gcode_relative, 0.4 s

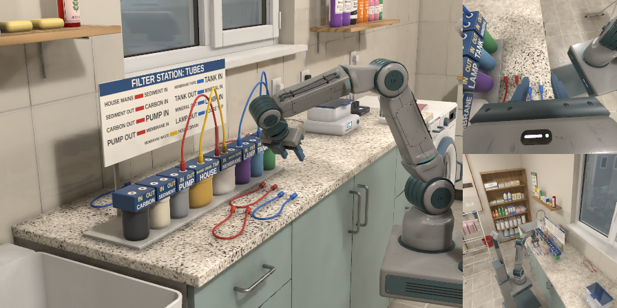R 441 131 1037, -16 -69 -70, -97 23 0, 45. Base. Camera 5 1840 1523, 33 -91 -26, -94 -34 -2

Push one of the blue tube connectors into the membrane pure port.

G91 G1 X0.7 Y0.0 Z-40.4
